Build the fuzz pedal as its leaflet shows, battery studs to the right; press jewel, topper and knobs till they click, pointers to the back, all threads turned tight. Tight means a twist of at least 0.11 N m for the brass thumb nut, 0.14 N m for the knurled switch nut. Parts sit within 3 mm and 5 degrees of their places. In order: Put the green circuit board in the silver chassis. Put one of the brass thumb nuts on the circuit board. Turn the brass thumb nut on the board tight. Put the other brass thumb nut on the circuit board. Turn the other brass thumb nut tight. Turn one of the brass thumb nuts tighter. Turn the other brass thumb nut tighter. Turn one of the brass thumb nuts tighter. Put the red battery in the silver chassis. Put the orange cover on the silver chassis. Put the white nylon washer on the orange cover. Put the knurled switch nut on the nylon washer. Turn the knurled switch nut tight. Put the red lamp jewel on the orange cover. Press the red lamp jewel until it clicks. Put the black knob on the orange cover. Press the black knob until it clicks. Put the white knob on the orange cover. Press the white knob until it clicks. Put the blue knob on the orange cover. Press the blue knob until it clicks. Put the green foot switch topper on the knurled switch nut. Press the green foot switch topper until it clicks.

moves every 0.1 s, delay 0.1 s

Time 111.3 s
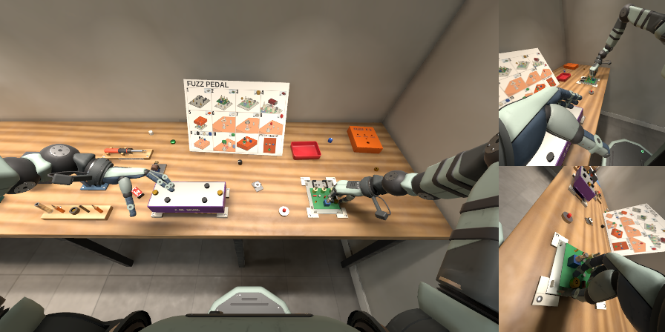C551 R576653330500600501414499551002t501529605i524550605m506538559r492535552e592546289 L438604307549567444425500433080t513510603i518411604m503411605r489410602e392529264 E500552

Rt505508499i497493499
Rt507508499i496492498
Rt507504500i497495499
hold
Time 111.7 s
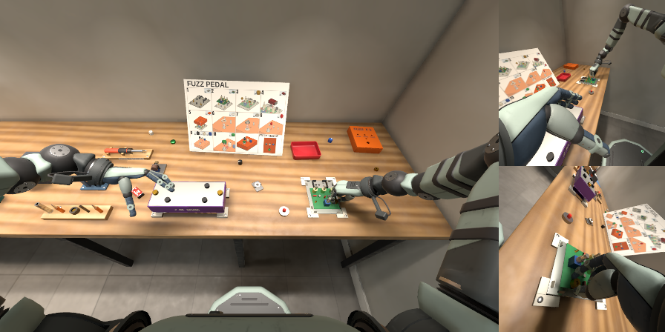C551 R576653330500600501414499551000t504532605i522548605m506538559r492535552e592546289 L438604307549567444425500433080t513510603i518411604m503411605r489410602e392529264 E500552

Ri497496498
Rt507504498i496496498
Rt508505498i496496498
Rt508505498i495496498
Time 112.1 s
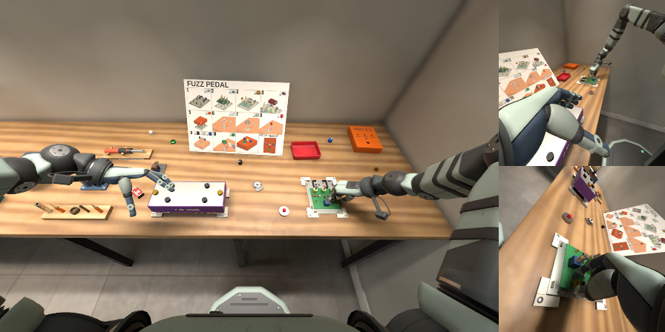C551 R576653330500600501414499551002t508529605i518550606m506538559r492535552e592546289 L438604307549567444425500433080t513510603i518411604m503411605r489410602e392529264 E500552

Rt508506498i496495498
Ri497494498
Rt505507498
Rt502499500i498501500
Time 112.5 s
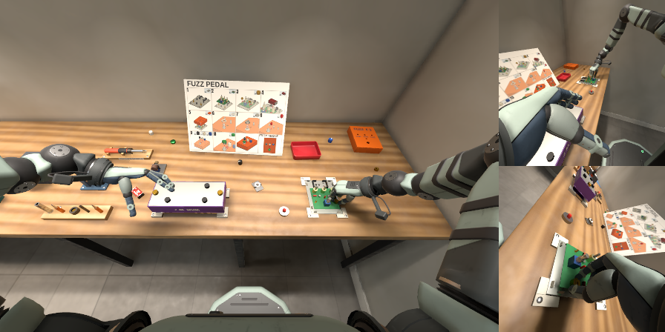C551 R576653330500600501414499551004t513528605i514552606m506538559r492535552e592546289 L438604307549567444425500433080t513510603i518411604m503411605r489410602e392529264 E500552

Rt502496500i499504500
Rt500496500
Rt496497500i503502500
Rt491501500i508500500
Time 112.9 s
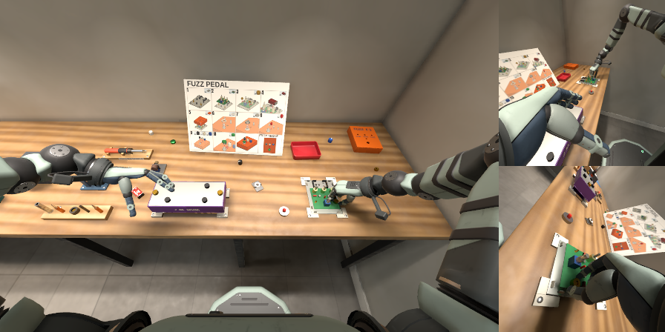C551 R577653330500600501414499551010t512524605i515556606m506538559r492535552e592546289 L438604307549567444425500433080t513510603i518411604m503411605r489410602e392529264 E500552

Rt489504500i511496500
Rt491506499i508495499
Rt497507499i503494499
Rt503508499i499494499
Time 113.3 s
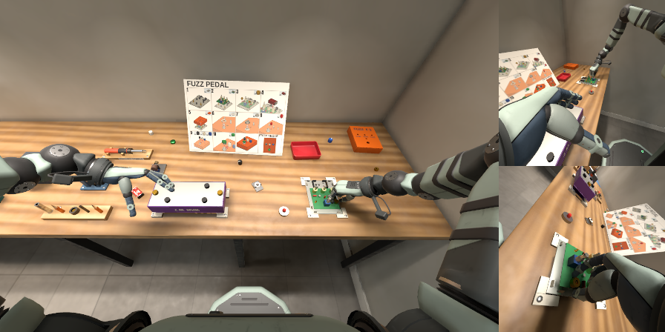C551 R576653330500600501414499551002t502530604i524550605m506538559r492535552e592546289 L438604307549567444425500433080t513510603i518411604m503411605r489410602e392529264 E500552

Rt506508499i496493499
Rt506505500
Rt506504500i497496499
Rt506504499i497496498
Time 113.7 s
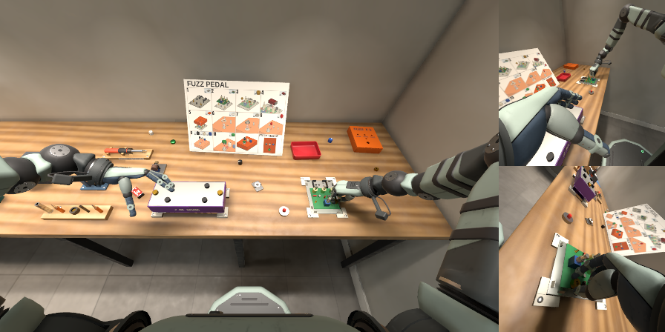C551 R576653330500600501414499551000t504531605i521548605m506538559r492535552e592546289 L438604307549567444425500433080t513510603i518411604m503411605r489410602e392529264 E500552

Rt507504499i496496498
Rt508505498i496496498
Rt508505498i496496498
Rt507506498i496495498
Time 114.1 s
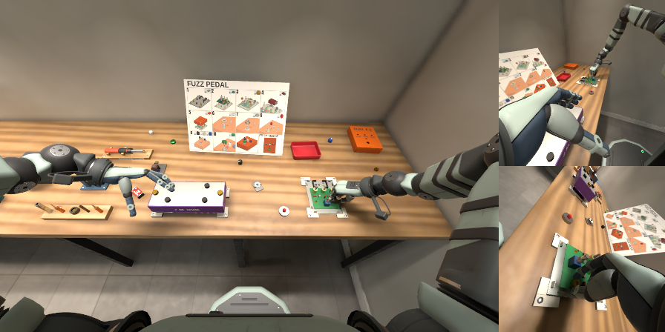C551 R576653330500600501414499551003t508529605i517551606m506538559r492535552e592546289 L438604307549567444425500433080t513510603i518411604m503411605r489410602e392529264 E500552

Rt507507498
Ri498493498
Rt503500500i498500500
Rt502497500i499503500
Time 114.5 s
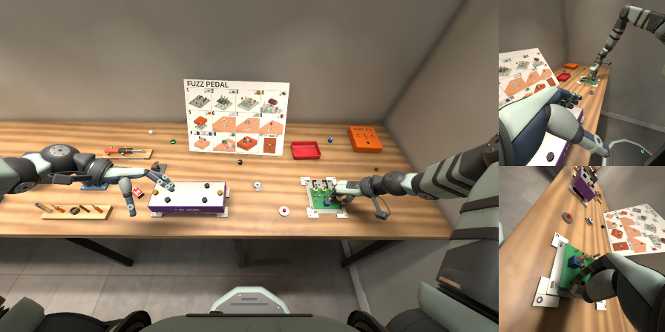C551 R576653330500600501414499551005t513528605i513552606m506538559r492535552e592546289 L438604307550567444425500433080t513510603i518411604m503411605r489410602e392529264 E500552

Rt501496500i499504500
Rt498497499i502503499
Rt493499500i507501500
Rt489503500i510497500
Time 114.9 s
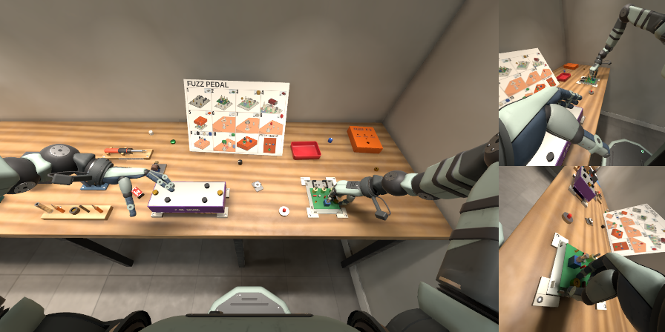C551 R577653330500600501414499551010t511525604i515556605m506538559r492535552e592546289 L438604307549567444425500433080t513510603i518411604m503411605r489410602e392529264 E500552

Rt489505500i510495500
R500500499t494506500i505494500
Rt501507499i500495499
Rt506508499i497493499
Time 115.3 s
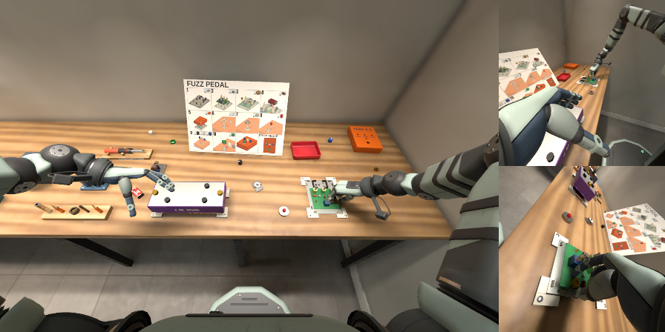C551 R576653330499600501414499551000t502531605i524549605m506538559r492535552e592546289 L438604307549567444425500433080t513510603i518411604m503411605r489410602e392529264 E500552

Rt507508499i496493499
Rt506504500i497495499
Rt506504499i497496498
Rt507504499i497496498
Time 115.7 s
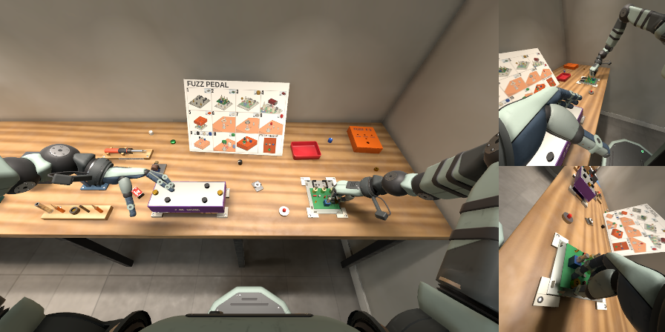C551 R577653330500600501414499551000t505531605i521548606m506538559r492535552e592546289 L438604307549567444425500433080t513510603i518411604m503411605r489410602e392529264 E500552

Rt507504498i496496498
Rt508505498i495496498
Rt508506498i495495498
Rt508507498i496494498
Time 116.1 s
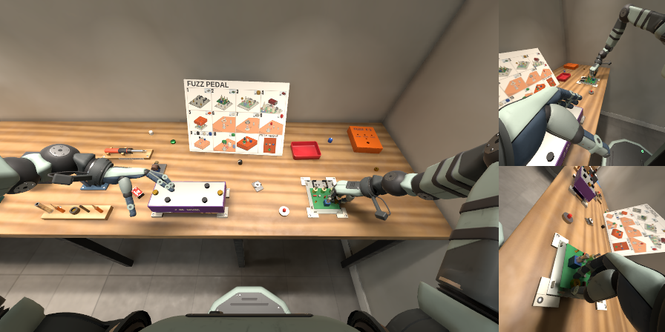C551 R576653330500600501414499551003t509529605i516551606m506538559r492535552e592546289 L438604307549567444425500433080t513510603i518411604m503411605r489410602e392529264 E500552

hold
hold
Rt503498500i499502500
Rt503496500i499505500
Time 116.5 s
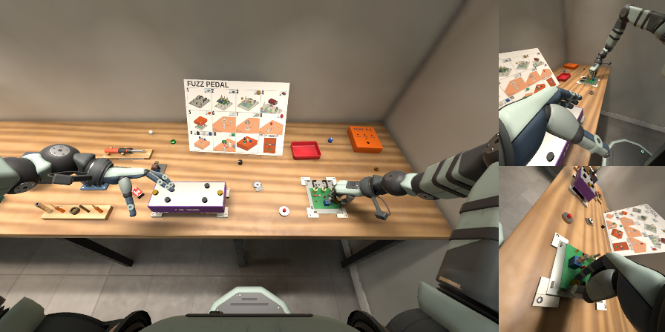C551 R576653330500600501414499550005t513528605i513552606m506538559r492535552e592546289 L438604307550567444425500433080t513510603i518411604m503411605r489410602e392529264 E500552

Rt501496500
Rt495498500i504502500
Rt490501500i509499500
Rt488505500i511496500
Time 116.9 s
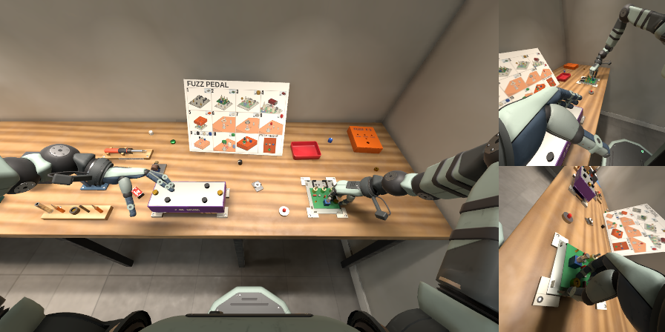C551 R577653330500600501414499551009t509524605i517555606m506538559r492535552e592546289 L438604307549567444425500433080t513510603i518411604m503411605r489410602e392529264 E500552

Rt492506499i507495499
Rt498507499i502495499
Rt504508499i498494499
Rt506508499i496493499
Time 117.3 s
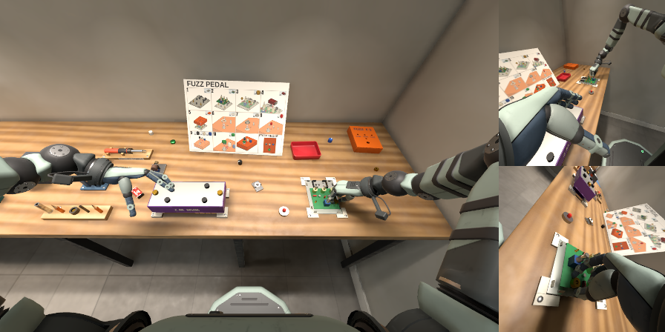C551 R577653330500600501414499551000t503532604i523549605m506538559r492535552e592546289 L438604307549567444425500433080t513510603i518411604m503411605r489410602e392529264 E500552

Rt507504500
Ri497496499
Ri497496498
Rt507504499i496496498
Rt508504498i496496498
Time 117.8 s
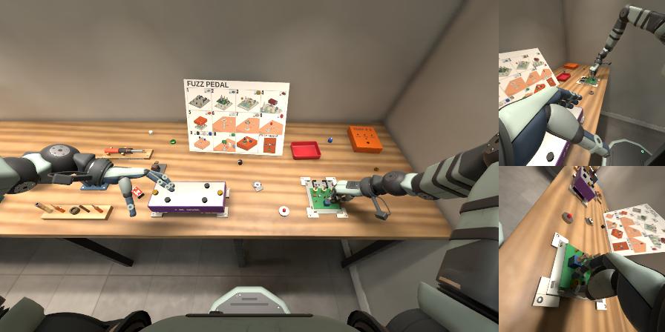C551 R576653330500600501414499551000t505531605i520549605m506538559r492535552e592546289 L438604307549567444425500433080t513510603i518411604m503411605r489410602e392529264 E500552

Rt509505498i496495498
Ri496494498
Rt508506498
Rt507507498i498494498
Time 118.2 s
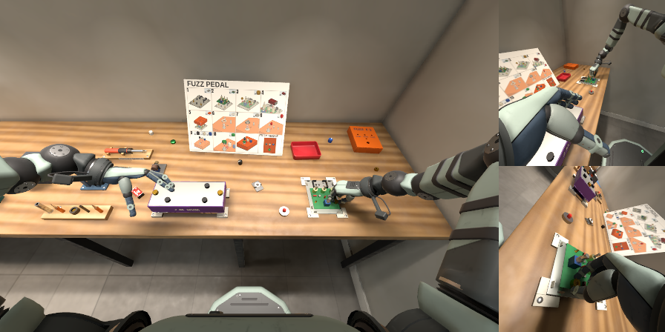C551 R576653330500600501414499550003t509529605i515551606m506538559r492535552e592546289 L438604307550567444425500433080t513510603i518411604m503411605r489410602e392529264 E500552

Rt505499500i498501500
Rt504496500i498504500
Ri499504500
Rt497497500i502503500
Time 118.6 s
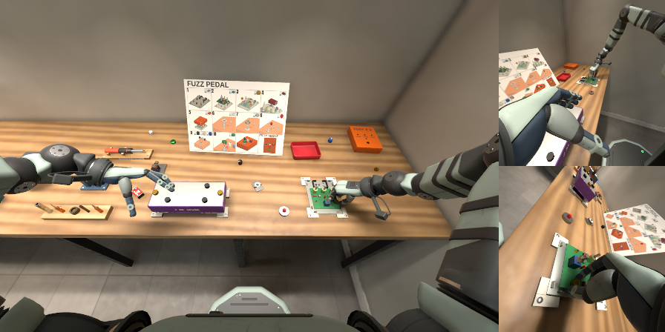C551 R577653330500600501414499550007t514526605i513554606m506538559r492535552e592546289 L438604307550567444425500433080t513510603i518411604m503411605r489410602e392529264 E500552

Rt492500500i508500500
Rt489503500i511497500
Rt490505500i510495500
Rt495507499i504495499
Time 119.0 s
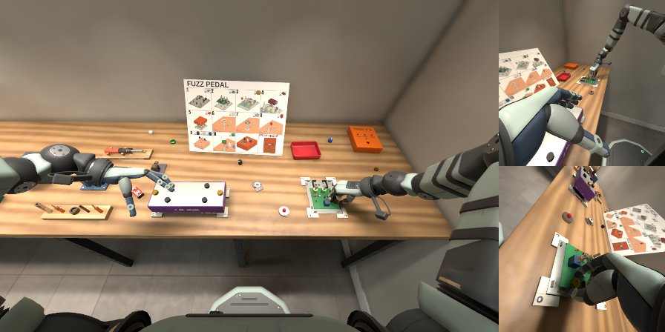C551 R577653330500600501414499551007t505526605i522553605m506538559r492535552e592546289 L438604307549567444425500433080t513510603i518411604m503411605r489410602e392529264 E500552

Rt502508499i499494499
Rt506509499i496493499
Rt507505500i496494499
Ri497496499
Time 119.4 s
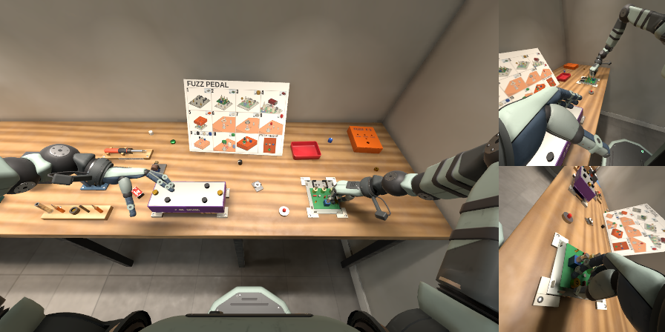C551 R577653330500600501414499551000t504532604i522548605m506538559r492535552e592546289 L438604307550567444425500433080t513510603i518411604m503411605r489410602e392529264 E500552

Rt506504499i497496498
Rt507504499i497496498
Rt508504498i496496498
Rt508504498i495496498
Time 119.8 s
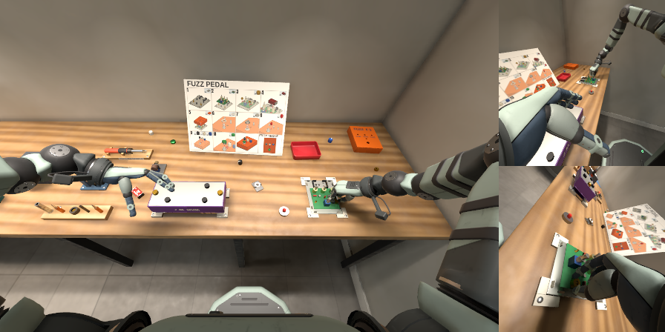C551 R576653330500600501414499551001t506530604i519550606m506538559r492535552e592546289 L438604307549567444425500433080t513510603i518411604m503411605r489410602e392529264 E500552

Rt508505498i495495498
Rt509506498i496494498
hold
Rt507500500i498500500
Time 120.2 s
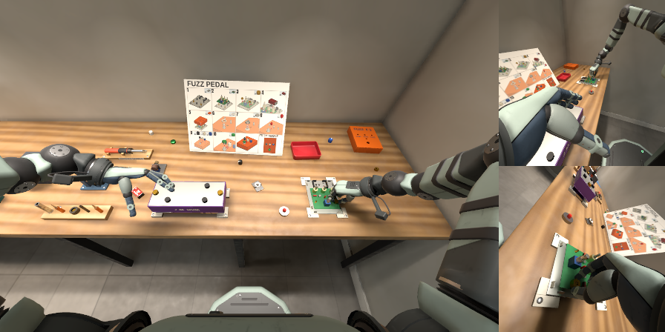C551 R577653330500600501414499550003t509529604i514552606m506538559r492535552e592546289 L438604307550567444425500433080t513510603i518411604m503411605r489410602e392529264 E500552

Rt505497500i499503500
Rt505496500i499505500
Rt500497500i501504500
Rt494498500i505501500
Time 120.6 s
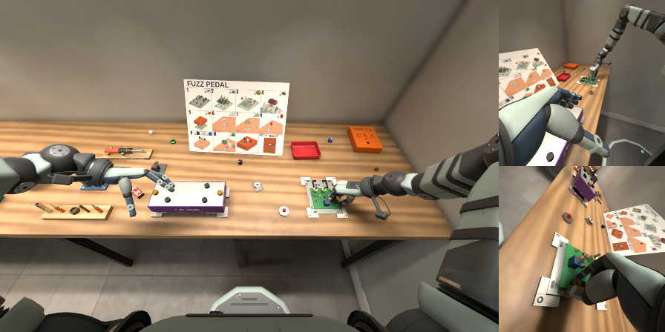C551 R577653330500600501414499551009t514525604i513556606m506538559r492535552e592546289 L438604307550567444425500433080t513510603i518411604m503411605r489410602e392529264 E500552

Rt490502500i510498500
Rt489505500i511495500
Rt493506500i506494499
Rt499507500i501495499
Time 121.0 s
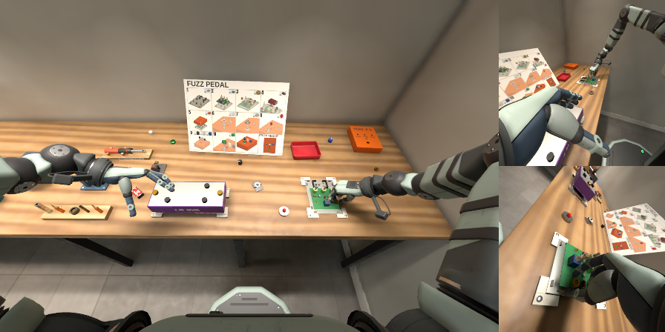C551 R577653330500600501414499551003t502528604i524551605m506538559r492535552e592546289 L438604307549567444425500433080t513510603i518411604m503411605r489410602e392529264 E500552

Rt505508500i497494499
Rt507508499i496493499
Rt507504499i497495499
Ri497496499
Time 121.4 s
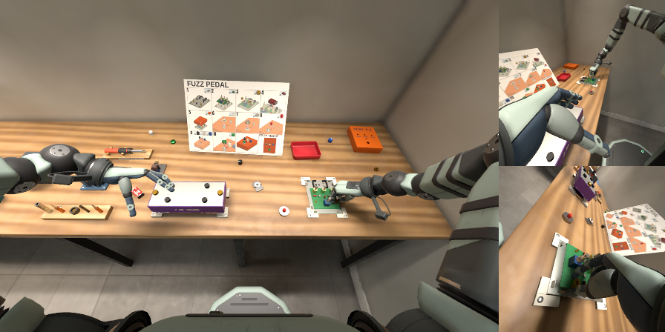C551 R577653330500600501414499551000t505532605i522548605m506538559r492535552e592546289 L438604307549567444425500433080t513510603i518411604m503411605r489410602e392529264 E500552

Rt506504499
Rt507504499i496496498
Ri496496498
Rt508505498i495496498
Rt509506498i496495498
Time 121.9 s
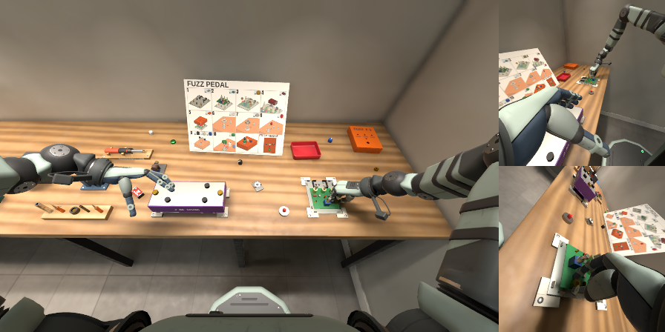C551 R576653330500600501414499550002t507530605i518550606m506538559r492535552e592546289 L438604307549567444425500433080t513510603i518411604m503411605r489410602e392529264 E500552

Ri497494498
Rt508507498
Rt506505498i499495498
Rt505499499i499501499
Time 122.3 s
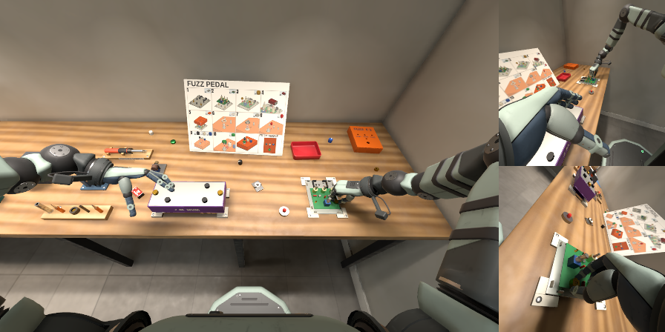C551 R577653330500600501414499550003t510529604i514552606m506538559r492535552e592546289 L438604307550567444425500433080t513510603i518411604m503411605r489410602e392529264 E500552

Rt505495500i499505500
hold
hold
Rt500499500
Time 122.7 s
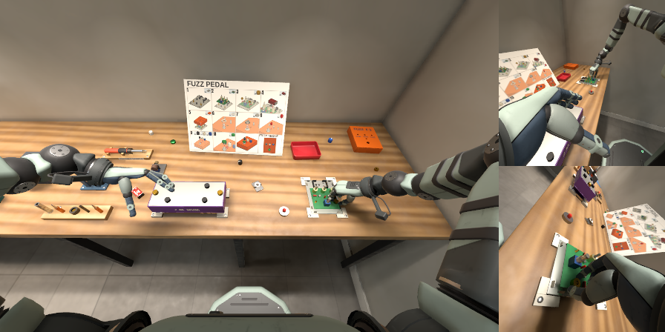C551 R577653330500600501414499551010t515524604i513556605m506538559r492535552e592546289 L438604307549567444425500433080t513510603i518411604m503411605r489410602e392529264 E500552

Rt499499500
Rt500500501
Rt499499500i499500500m500500501r500500501
Rt499499500i499500500m500499503r500499504
Ri500499500m500499503
R500499499t499497500i500502500m500499503
R500496499t499494500i500507500
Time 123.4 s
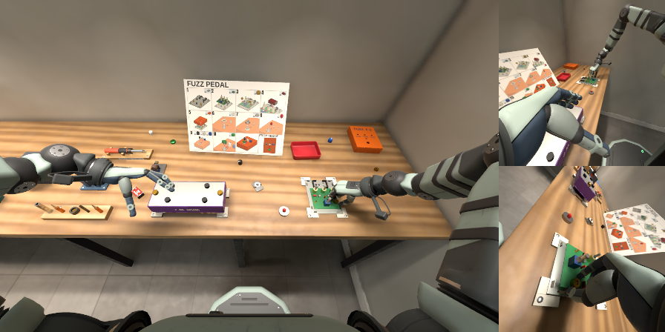C551 R577653330500600501414499551011t513523604i512556605m506537561r492534555e592546289 L438604307549567444425500433080t513510603i518411604m503411605r489410602e392529264 E500552

R500493499i500506500
R500491499
R501486499
R503478501500502500500
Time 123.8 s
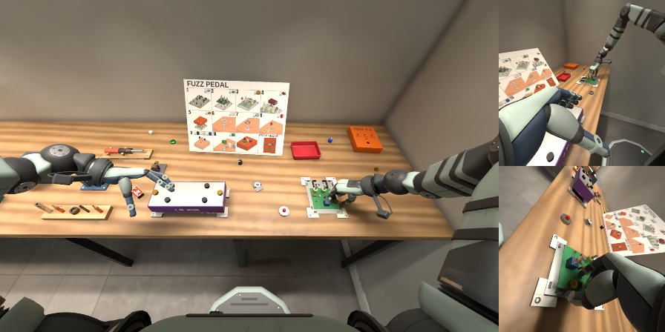C551 R577650330500600501414499551019t513517604i513562605m506536563r492534556e592542287 L438604307549567444425500433080t513510603i518411604m503411605r489410602e392529264 E500552

R508475504500505500500
R518478511500511500500
R526484517500516500500
R530489519500518500500
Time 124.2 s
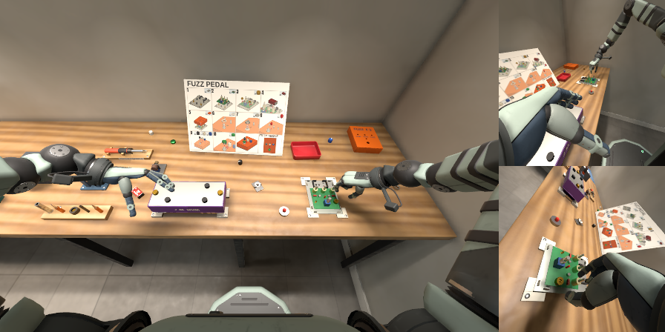C551 R584640335500600501423499563019t512517604i513562605m506536563r492534556e593537283 L438604307550567444425500433080t513510603i518411604m503411605r489410602e392529264 E500552

R531492519500518500500
R530495519500518500500
R530497519500518499500
R530498519500519499500
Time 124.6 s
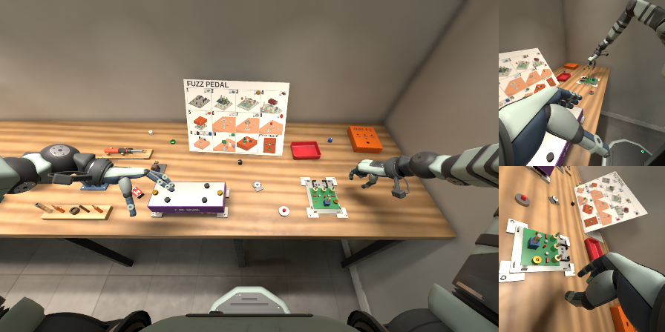C551 R596638343500600501440500580019t512517604i513562605m506536563r492534556e597539281 L438604307549567444425500433080t513510603i518411604m503411605r489410602e392529264 E500552

R530498520500519500500
R530499519500518500500
R530500519500518500500
R530500519501518500500
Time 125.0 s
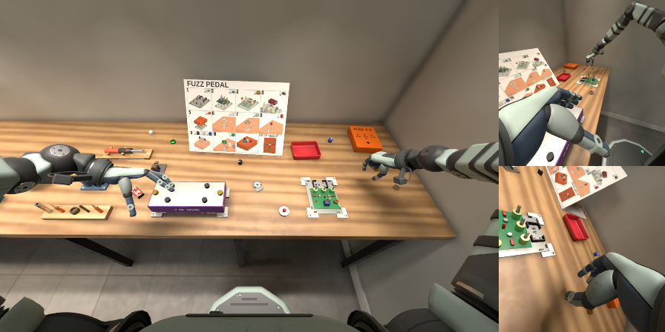C551 R611638353500600500468500595019t512517604i513562605m506536563r492534556e599544282 L438604307549567444425500433080t513510603i518411604m503411605r489410602e392529264 E500552

R530503519501519500500
R529507519500518499500
R528510518500517499500
R526512517500516500500
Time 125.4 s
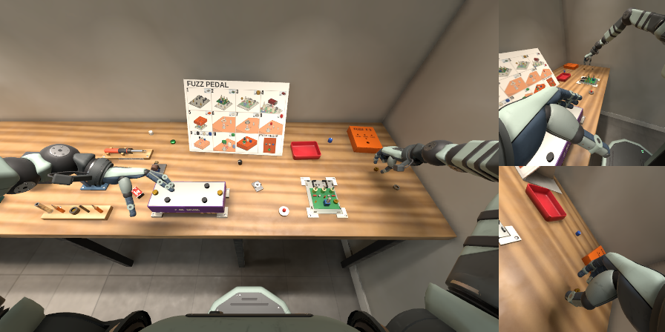C551 R622640360500600500492500600019t512517604i513562605m506536563r492534556e600553285 L438604307549567444425500433080t513510603i518411604m503411605r489410602e392529264 E500552

R521511513501513500500
R516509509501510499500
R509505505500506499500
R503501502500503500500
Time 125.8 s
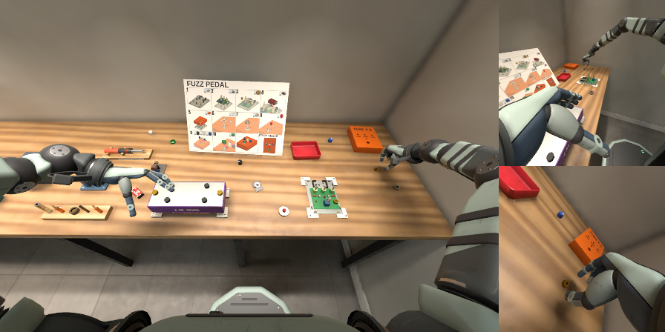C551 R631645366500600499511500599019t512517604i513562605m506536563r492534556e599561288 L438604307549567444425500433080t513510603i518411604m503411605r489410602e392529264 E500552

hold
hold
hold
hold
R500508504t500502500i500498500
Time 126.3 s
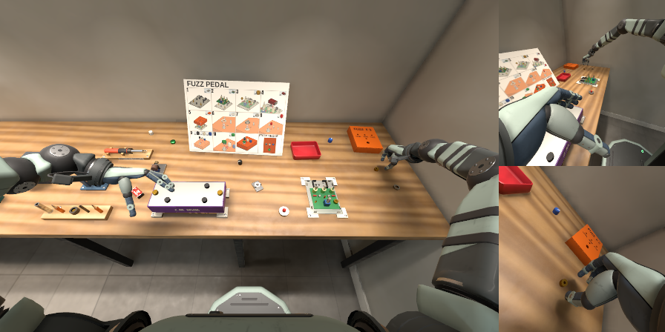C551 R632645366500600500512500599019t512517604i513562605m506536563r492534556e599561288 L438604307549567444425500433080t513510603i518411604m503411605r489410602e392529264 E500552

R501516508t501506499i501494499m500500499r500500499
R501521508t500502500i500498500r500499500
R501521505r500499500
R500518502r500500501
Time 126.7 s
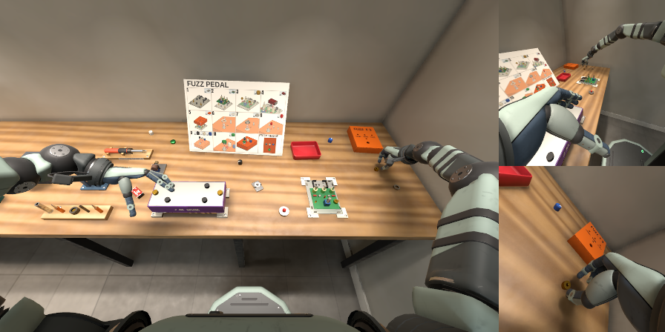C551 R632652369500600500512500599015t513520604i513559605m506536562r492533555e598573290 L438604307549567444425500433080t513510603i518411604m503411605r489410602e392529264 E500552

R499514499501499500500m500500501r500501500
R499507498
hold
R499499499
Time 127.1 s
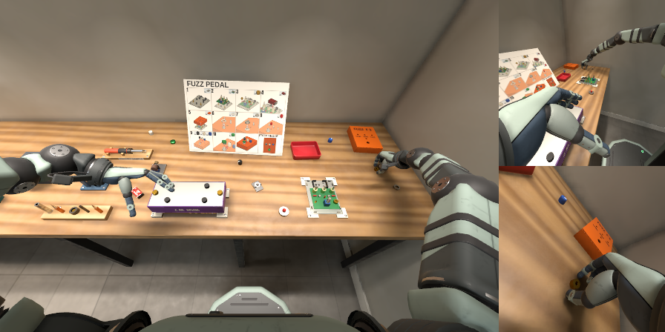C551 R632658370500600500511500599016t513520604i513560605m506536563r492534555e598578291 L438604307549567444425500433080t513510603i518411604m503411605r489410602e392529264 E500552

hold
Rt500502500i500498500
Rt500505500i500495500
Ri500494500
Rt500504500i500494500
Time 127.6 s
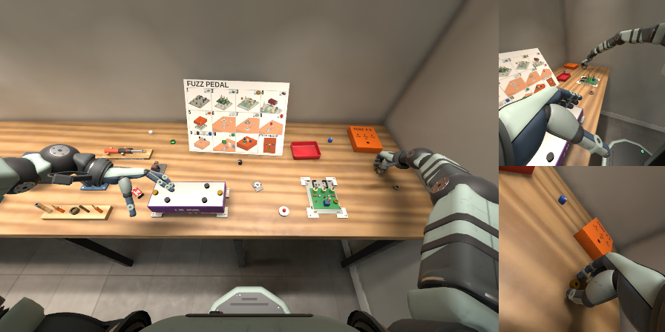C551 R632658370500600500511500599010t513523604i513556606m506536563r492534555e598579291 L438604307549567444425500433080t513510603i518411604m503411605r489410602e392529264 E500552

Rt500504500i501494500
Rt500504500i501494500
Rt500504500i501494500
Rt500502499i500496498
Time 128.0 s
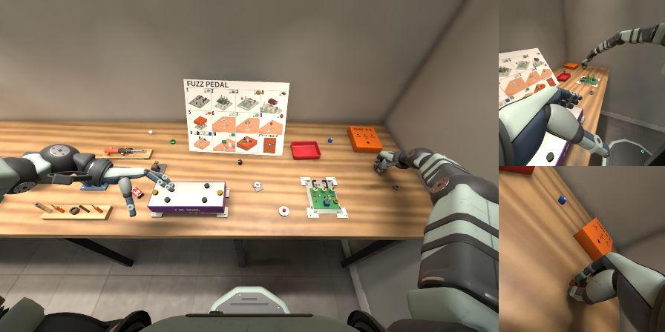C551 R632658370500600500511500599005t513526605i513551606m506536563r492534555e598578291 L438604307549567444425500433080t513510603i518411604m503411605r489410602e392529264 E500552

Rt500507498i501492497m500500498r500500498
Rt501511497i502490496m500500497
Rr500500498
Rt501511497m500500497r500500498
Ri501490497r500500498
